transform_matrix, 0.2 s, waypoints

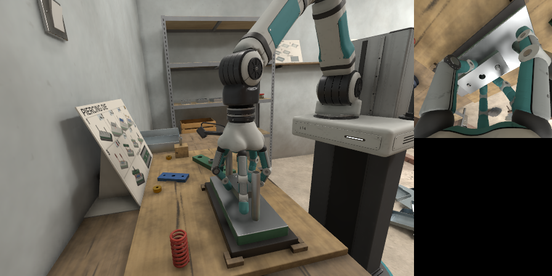R 567 119 891, 0 0 -100, -97 23 0, 41, tips 0 -30 146, 89 -29 145, 16 23 146, -15 23 145, -97 -32 142. Base. Camera 795 458 1112, -38 -89 -26, -91 41 -6
matrix: -0.231 -0.973 0.004 0.567 -0.973 0.231 0.000 0.119 -0.001 -0.004 -1.000 0.891; gripper: 0.041; thumb: 0.000 -0.030 0.146; index: 0.089 -0.029 0.145; middle: 0.016 0.023 0.146; ring: -0.015 0.023 0.145; little: -0.097 -0.032 0.142
base: 0.000 0.000 0.000

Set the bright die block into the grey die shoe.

matrix: -0.233 -0.973 0.001 0.566 -0.973 0.233 -0.003 0.118 0.003 -0.002 -1.000 0.876; gripper: 0.026; thumb: 0.000 -0.004 0.131; index: 0.089 -0.028 0.145; middle: 0.014 0.001 0.137; ring: -0.014 0.001 0.137; little: -0.100 -0.033 0.140
